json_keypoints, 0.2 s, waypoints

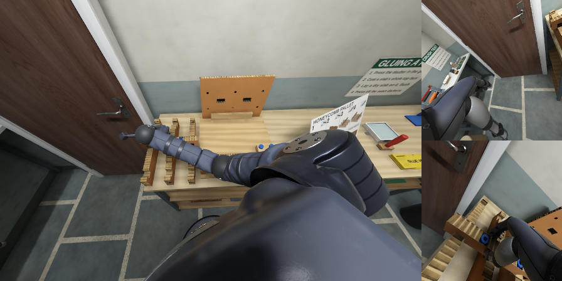R 591 -96 120, 0 -2 -100, 83 -56 1, 25, tips 15 28 124, 23 68 126, 7 68 125, -10 43 56, -22 42 51. L 380 420 257, 0 0 -100, -100 0 0, 96, tips 15 12 123, 21 -106 124, 4 -106 125, -13 -107 122, -28 -104 102. Base. Head -38 55. Camera 107 -43 725, 45 -35 -82, -61 -79 0
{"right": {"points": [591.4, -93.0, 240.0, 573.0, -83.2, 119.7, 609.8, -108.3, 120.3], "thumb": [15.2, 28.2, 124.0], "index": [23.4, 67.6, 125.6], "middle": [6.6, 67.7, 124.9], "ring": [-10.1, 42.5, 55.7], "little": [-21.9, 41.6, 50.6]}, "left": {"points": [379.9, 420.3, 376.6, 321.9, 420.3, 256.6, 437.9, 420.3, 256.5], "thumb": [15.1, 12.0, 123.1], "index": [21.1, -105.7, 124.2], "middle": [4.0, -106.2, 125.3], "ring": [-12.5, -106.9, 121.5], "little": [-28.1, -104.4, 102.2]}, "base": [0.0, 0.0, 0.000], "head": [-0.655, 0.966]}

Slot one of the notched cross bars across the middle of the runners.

{"right": {"points": [590.4, -94.4, 222.9, 578.6, -87.8, 102.7, 603.3, -104.7, 103.1], "thumb": [17.1, 46.3, 118.6], "index": [22.8, 57.3, 122.4], "middle": [5.7, 58.5, 121.7], "ring": [-10.5, 42.0, 55.8], "little": [-21.5, 41.6, 50.6]}, "left": {"points": [379.9, 419.9, 376.8, 321.9, 419.9, 256.8, 437.9, 419.9, 256.8]}}
